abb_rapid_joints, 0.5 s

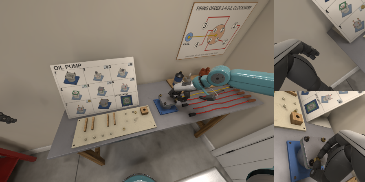R joints 121 84 -122 119 94 -43 -13, 446 -322 77, 0 0 -100, 72 69 0, 2, tips 18 34 106, 19 57 108, 7 45 63. L joints 50 111 -44 134 77 -46 40, 398 410 151, 0 0 -100, -100 0 0, 96, tips 15 12 123, 21 -106 124, 4 -106 125. Torso joints 253. Base. Head -14 44. Camera 169 -20 481, 69 -18 -70, -25 -97 0
T_ROB_R: MoveAbsJ [121.1,83.8,-122.4,119.1,93.9,-42.6,-12.7], vmax, fine, tool0;
T_ROB_R: g_MoveTo 2.1;
T_ROB_R: Set_thumb [18.2,34.0,106.0];
T_ROB_R: Set_index [18.7,57.4,108.1];
T_ROB_R: Set_middle [6.6,44.8,62.6];
T_ROB_L: MoveAbsJ [49.7,111.0,-44.4,133.6,76.5,-46.1,40.1], vmax, fine, tool0;
T_ROB_L: g_MoveTo 96.0;
T_ROB_L: Set_thumb [15.2,12.0,123.1];
T_ROB_L: Set_index [21.2,-105.7,124.2];
T_ROB_L: Set_middle [4.1,-106.2,125.3];
Set_torso [253.0];
Set_base [0.0,0.0,0.0];
Set_head [-14.2,44.4];

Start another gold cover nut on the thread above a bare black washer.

T_ROB_R: MoveAbsJ [120.3,83.2,-122.7,118.6,93.7,-41.6,-12.8], vmax, fine, tool0;
T_ROB_R: g_MoveTo 0.4;
T_ROB_R: Set_thumb [18.2,38.0,104.1];
T_ROB_R: Set_index [19.7,51.4,104.1];
T_ROB_R: Set_middle [6.6,44.8,62.5];
